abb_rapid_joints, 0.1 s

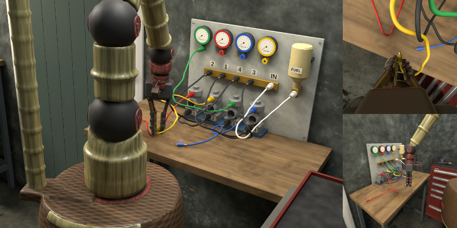R joints 3 2 36 108 2 32 -9, 476 -17 82, 1 2 -100, 7 -100 -2, 13. Torso joints 241. Base. Camera -915 -298 746, 91 15 -39, 18 -98 3
MoveAbsJ [3.0,2.1,36.4,108.4,2.1,32.5,-8.9], vmax, fine, tool0;
g_MoveTo 12.9;
Set_torso [240.9];
Set_base [0.0,0.0,0.0];

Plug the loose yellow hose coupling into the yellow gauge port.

MoveAbsJ [11.1,-0.7,35.9,110.7,1.0,33.0,-12.3], vmax, fine, tool0;
g_MoveTo 0.3;
Set_base [-0.1,0.1,0.0];
